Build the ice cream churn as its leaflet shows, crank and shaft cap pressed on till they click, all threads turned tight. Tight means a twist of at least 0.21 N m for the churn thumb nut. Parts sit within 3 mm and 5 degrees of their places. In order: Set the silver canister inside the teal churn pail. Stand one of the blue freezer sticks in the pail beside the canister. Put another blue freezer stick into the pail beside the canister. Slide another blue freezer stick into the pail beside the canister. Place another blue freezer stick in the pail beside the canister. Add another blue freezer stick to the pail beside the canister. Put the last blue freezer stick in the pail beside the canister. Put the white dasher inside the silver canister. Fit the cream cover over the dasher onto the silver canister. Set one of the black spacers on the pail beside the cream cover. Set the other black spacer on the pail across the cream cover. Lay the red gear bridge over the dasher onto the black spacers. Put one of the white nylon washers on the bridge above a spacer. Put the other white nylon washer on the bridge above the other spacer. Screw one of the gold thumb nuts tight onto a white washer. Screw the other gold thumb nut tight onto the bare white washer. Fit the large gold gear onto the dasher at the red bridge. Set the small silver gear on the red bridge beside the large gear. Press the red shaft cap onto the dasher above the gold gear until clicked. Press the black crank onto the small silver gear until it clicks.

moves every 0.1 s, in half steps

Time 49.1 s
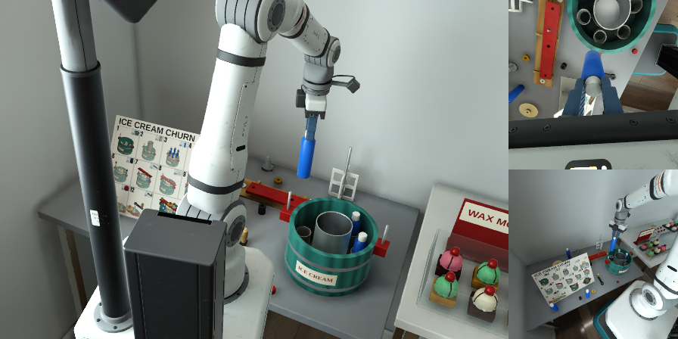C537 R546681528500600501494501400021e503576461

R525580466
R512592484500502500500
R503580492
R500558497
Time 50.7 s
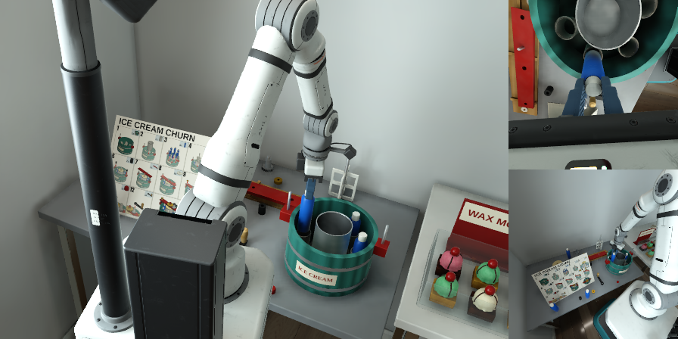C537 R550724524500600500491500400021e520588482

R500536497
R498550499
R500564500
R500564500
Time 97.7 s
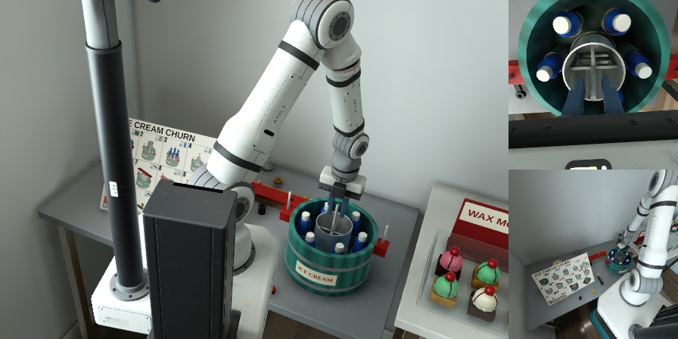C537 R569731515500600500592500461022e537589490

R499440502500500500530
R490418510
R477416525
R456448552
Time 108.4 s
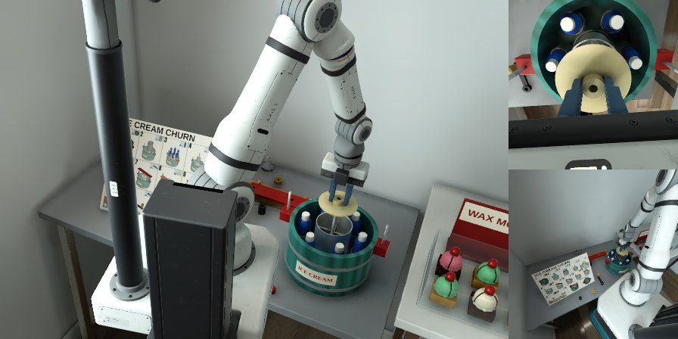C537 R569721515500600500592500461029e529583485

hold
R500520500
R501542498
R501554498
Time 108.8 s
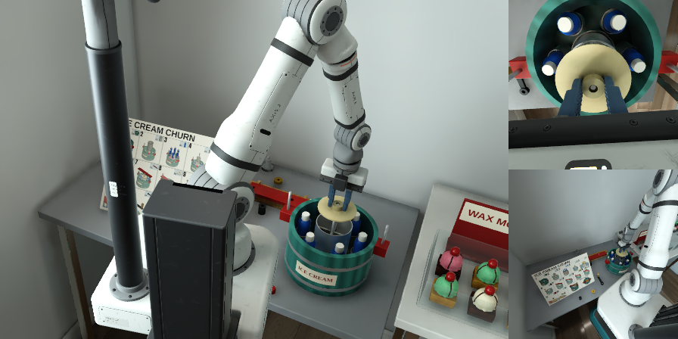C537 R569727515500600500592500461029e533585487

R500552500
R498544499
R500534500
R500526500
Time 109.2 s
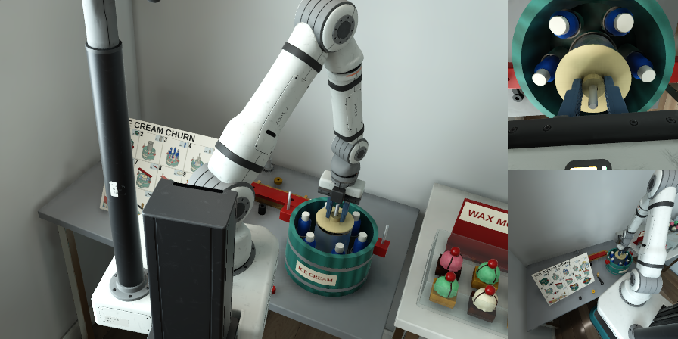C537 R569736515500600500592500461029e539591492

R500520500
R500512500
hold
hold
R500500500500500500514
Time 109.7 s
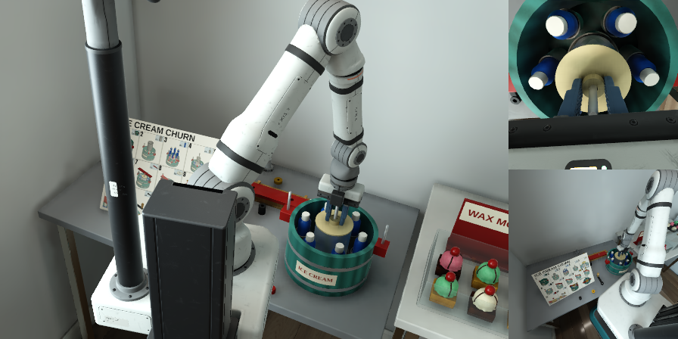C537 R569738515500600500592500461029e541593494

hold
hold
hold
hold
hold
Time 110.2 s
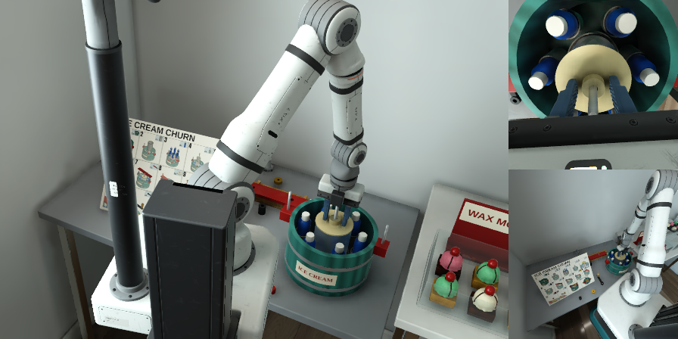C537 R569738515500600500592500461043e541593494

R500472500
R500442500
R498414499
R496402499500500500504
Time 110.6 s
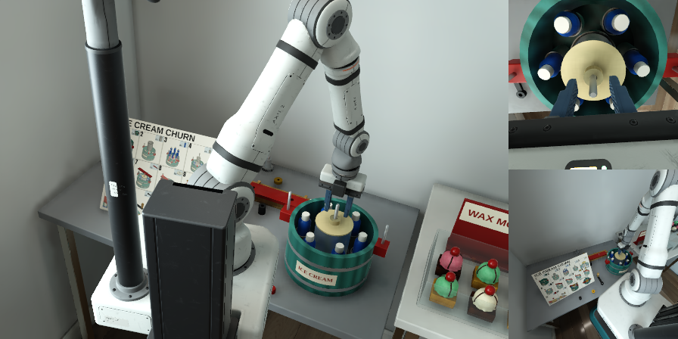C537 R569727515501600501592500461043e534586488

R480400503
R458412503
R428448506
R406488510
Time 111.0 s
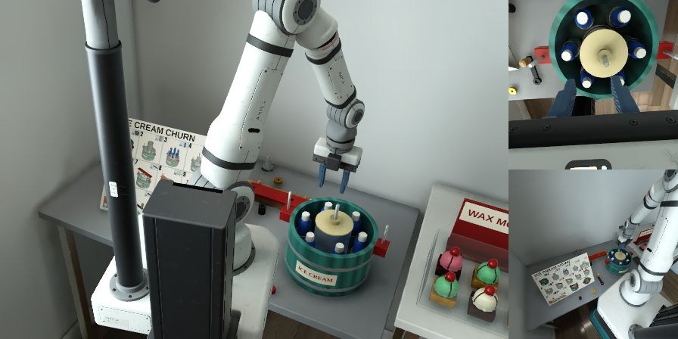C537 R560709515501600501592499461047e517577478

R396514513499502502500
R396526513
R404530526
R409532542
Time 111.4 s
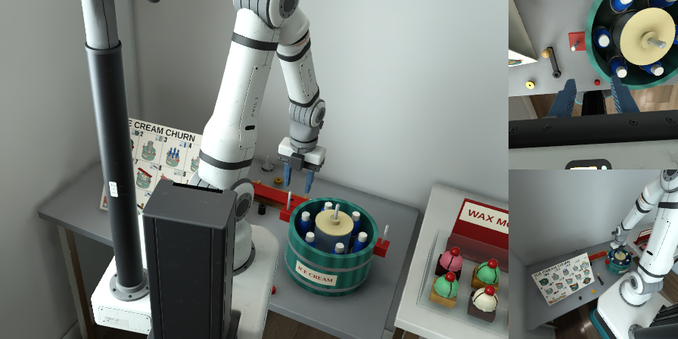C537 R538714519501600500592499460047e509576480

R409532552
R408532551
R404528546502502501500
R401528539
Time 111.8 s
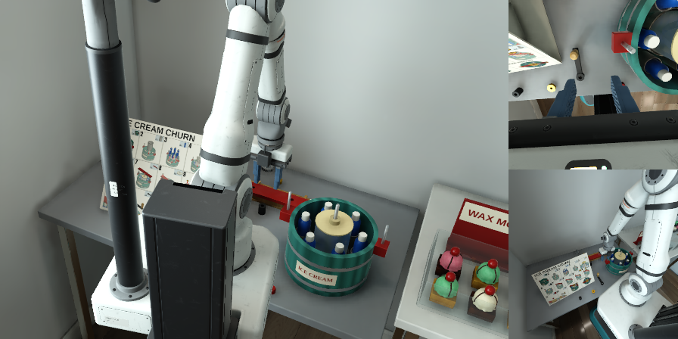C537 R518720529501600500591499460047e504578490

R399528532
R396528523
R395526514
R392526508500502503500
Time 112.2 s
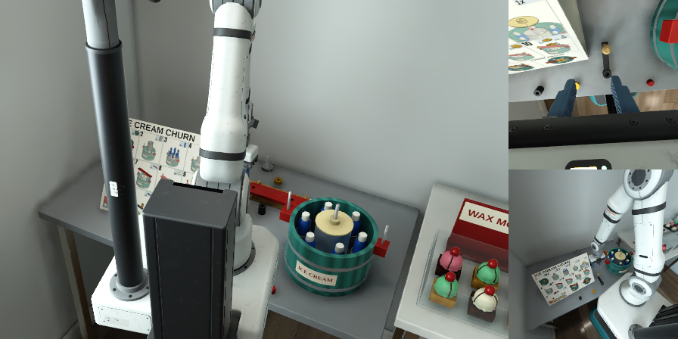C537 R496726534501600500591499459047e494581499

R394526499
R394528492
R396528483
R396530476
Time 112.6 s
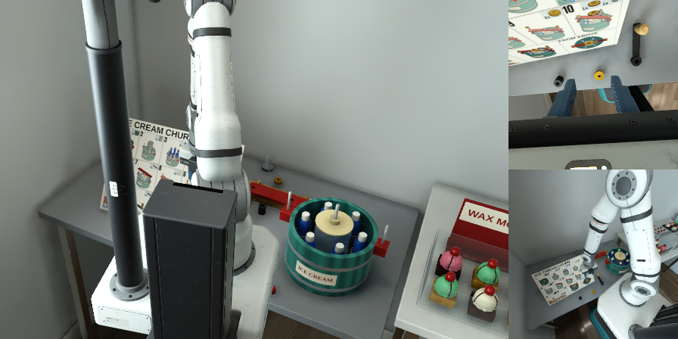C537 R474731533500600500591500458047e481584504

R401534466
R406542463
R412556477499502502500
R421570496
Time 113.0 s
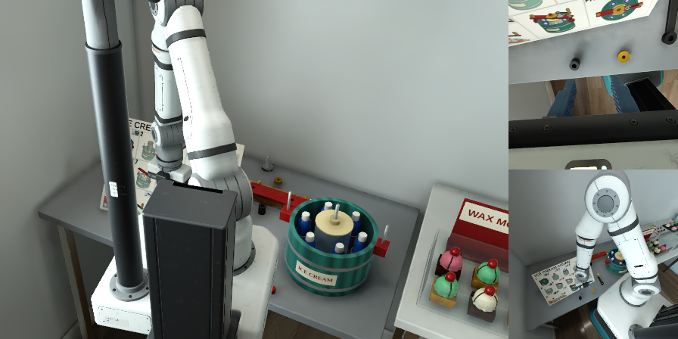C537 R454740526500600500591500458047e464591508

R439584505
R458590503
R478578503
R490558503
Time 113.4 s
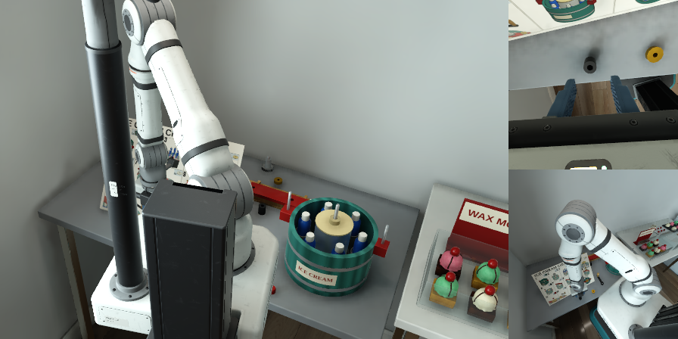C537 R444758527500600500591500458047e449607520

R496530502
hold
R500500500
hold
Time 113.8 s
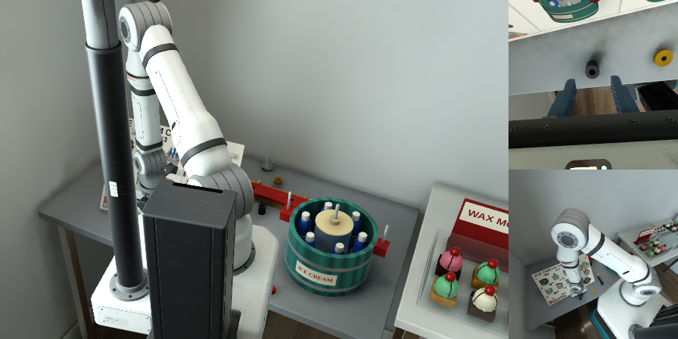C537 R444762527500600500591500458047e448610522

hold
R500522500
R498544499
R497552500
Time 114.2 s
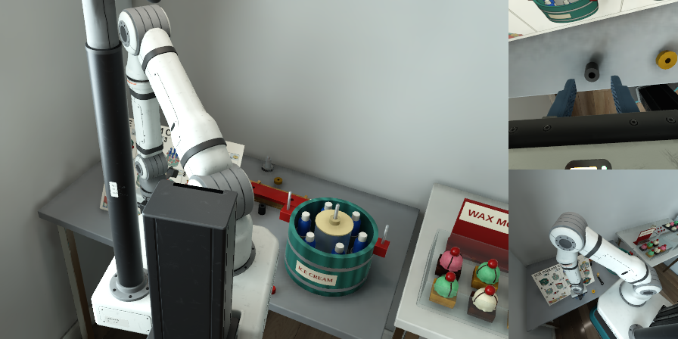C537 R444766527500600500591500458047e446615525

R497548500
R500542500
R501538498
R500522500
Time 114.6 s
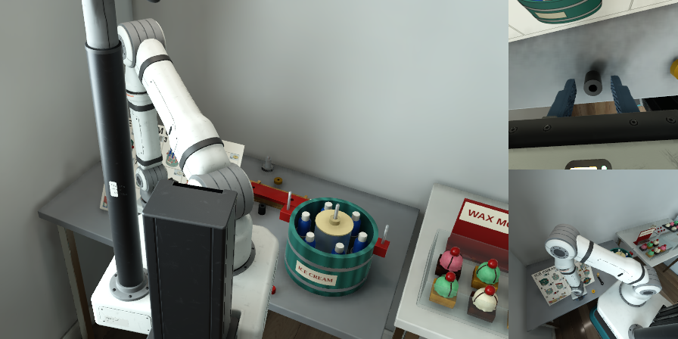C537 R443776527500600500591500458047e442624530

hold
R500500500
R500500500500500500470
hold
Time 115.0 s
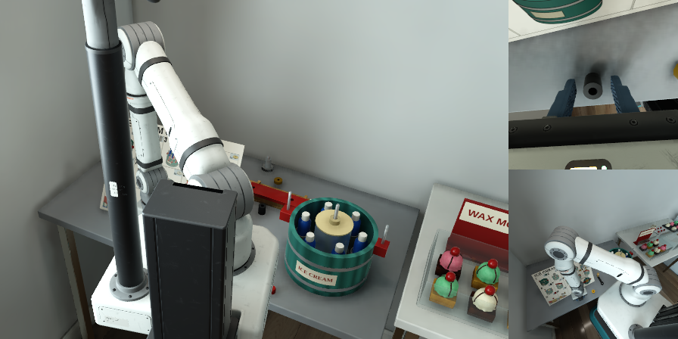C537 R443777527500600500591500458047e442626530

hold
hold
hold
hold
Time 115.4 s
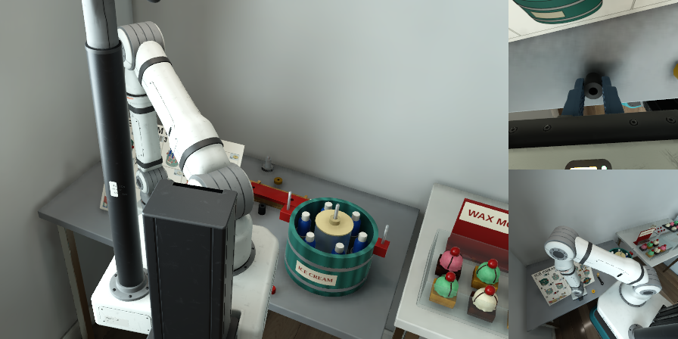C537 R443777527500600500591500458022e442625530

hold
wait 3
R501472498
R503440500
R510412500
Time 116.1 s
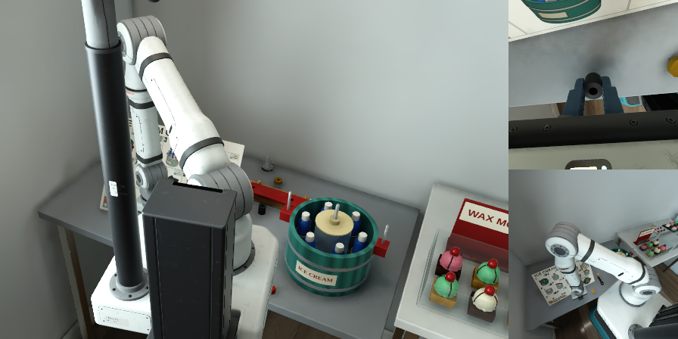C537 R444771527500600500591500458022e444619527

R519400501
R533398502
R546404502
R562414504500502500500
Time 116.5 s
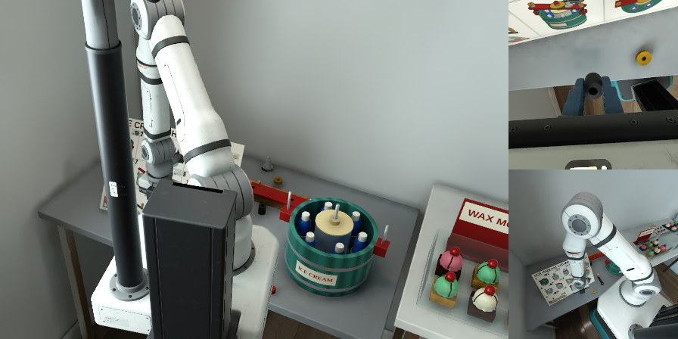C537 R450750527500600500591500458022e457599516

R577424507
R587438517
R591448528
R597458530
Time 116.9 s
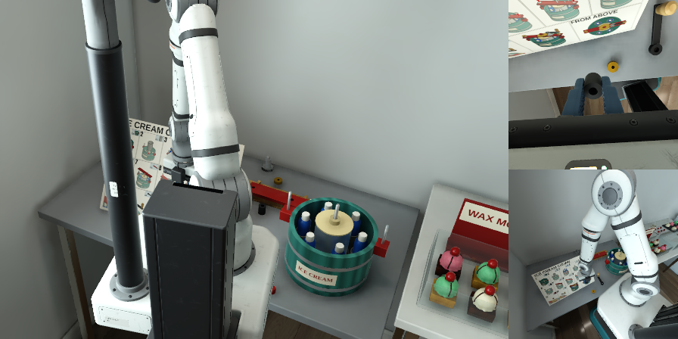C537 R468735531499600500590501457022e476587507

R603462526
R606464518500502497500
R606464508
R606464498
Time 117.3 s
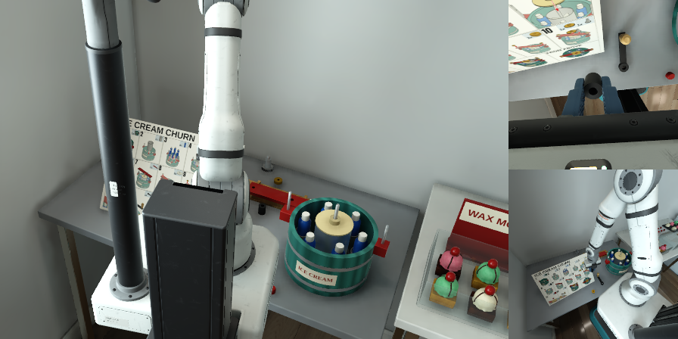C537 R490727534499600500590501456022e491582501

R606462491
R605462483500502500500
R604462477
R603462484
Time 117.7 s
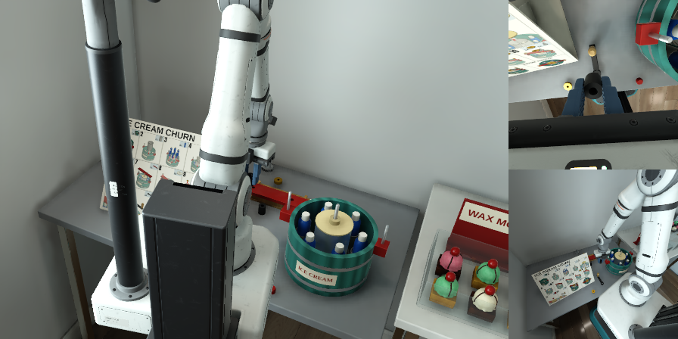C537 R512719531499600501589502455022e502578489

R604462497
R605470506
R601484505500502497500
R571506505
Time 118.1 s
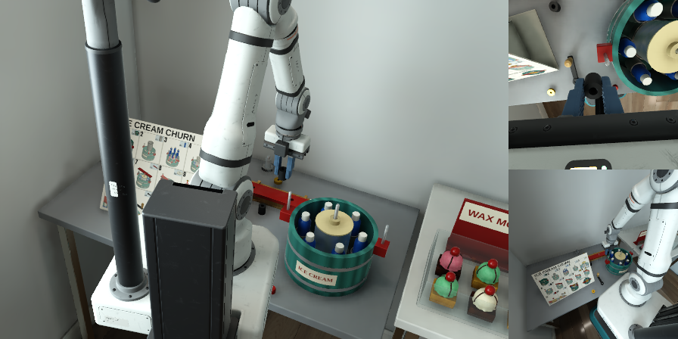C537 R534712531499600501589501455022e508577485

R535524503
R512526501
R504520501
R503510500
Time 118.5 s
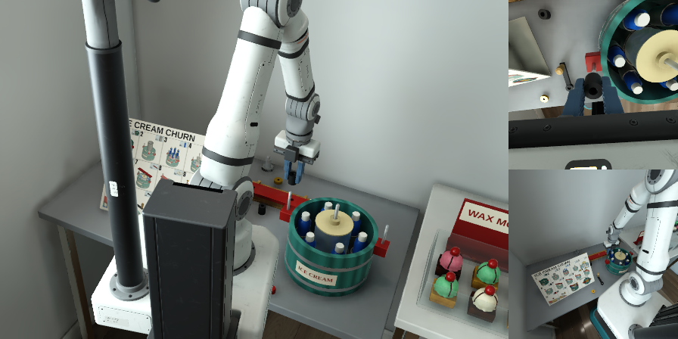C537 R539717531500600500589500454022e513579489

R502504501
R502502501
hold
R500500500
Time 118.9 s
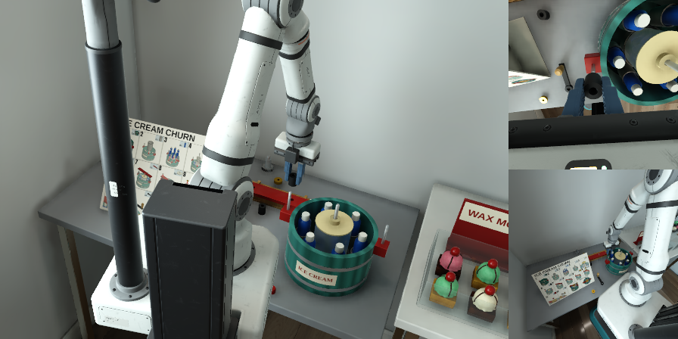C537 R539718531500600500589500454022e513580490

hold
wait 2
R496512495
R494524488
R494526491
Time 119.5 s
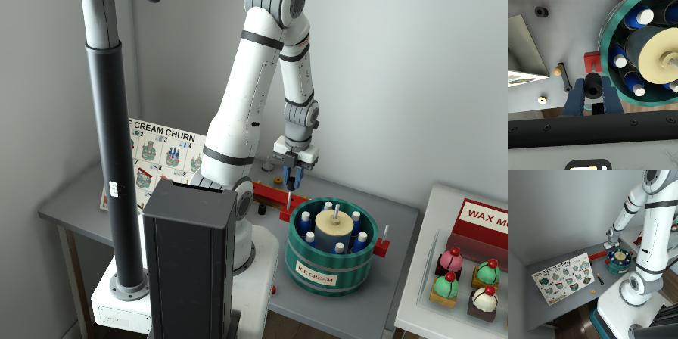C537 R538721530500600500589500454022e514581491

R498520496
R498516499
R498514499
hold
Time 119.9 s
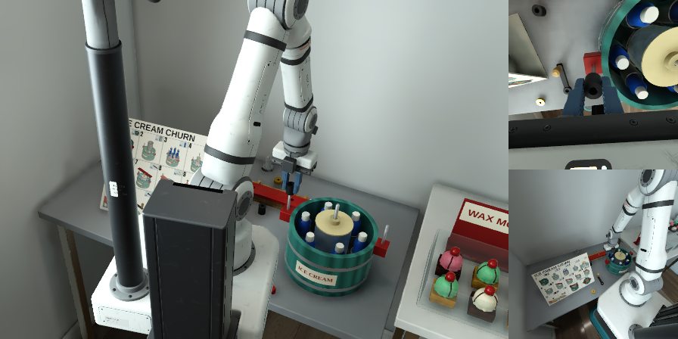C537 R538724530500600500589500454022e516582494

hold
R500500500
hold
R500504500
R500522500
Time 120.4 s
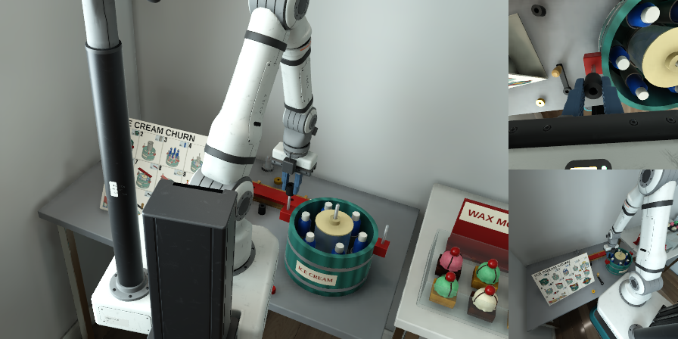C537 R538725530500600501589500454022e516583495

R500542500
R500554500
R500554500
R501544498
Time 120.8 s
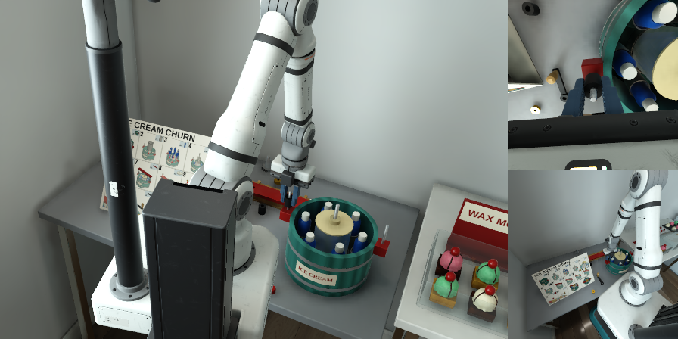C537 R538737530500600500589500454022e522589504

R500532500500500500513
R500516500
hold
hold
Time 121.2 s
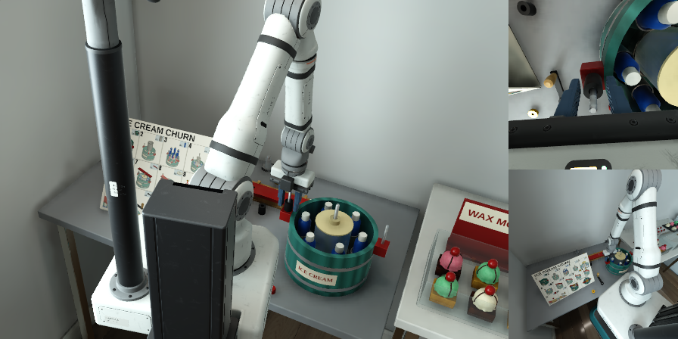C537 R538740530500600500589500454035e524592507

hold
hold
R500474500
R500444500
R500418500
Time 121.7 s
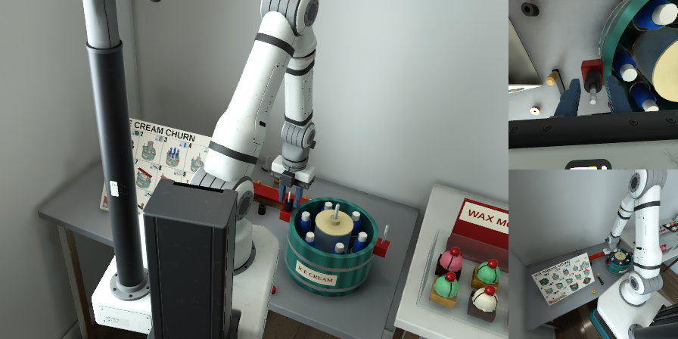C537 R538734530500600500589500454035e521588503

R496410505500498500511
R488426533500492500500
R475454564500486500500
R469492586500482500500
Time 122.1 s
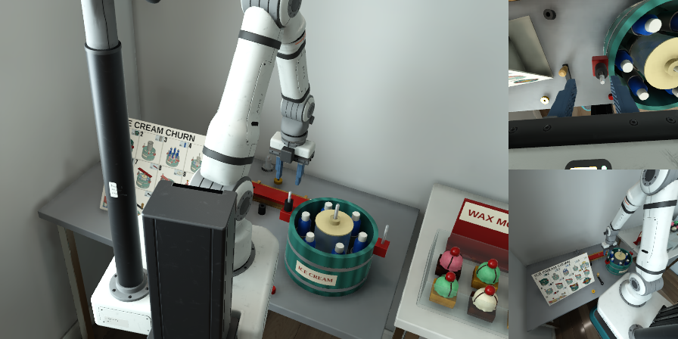C537 R535718536500600501591500459046e512581493

R465522591500480500500
R466538589500478500500
R467546588500478500500
R470560577500478500500
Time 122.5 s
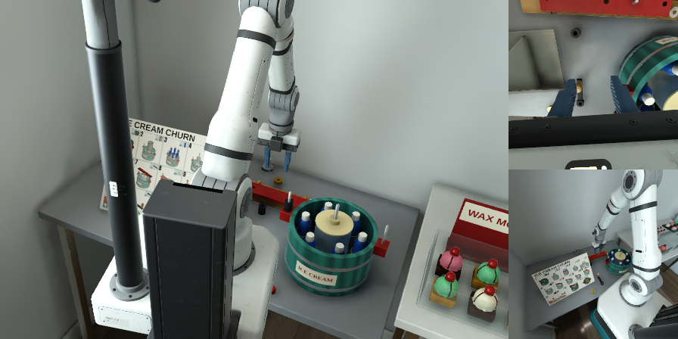C537 R528725556500600500597499474046e511588509

R474576565502482501500
R483590547502490501500
R489598532
R494600515
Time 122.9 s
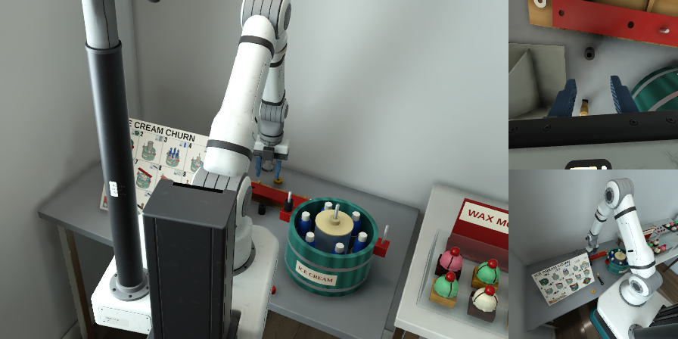C537 R523744567500600500598500483046e512602526

R498596503
R501576498
R501554498
R500528500
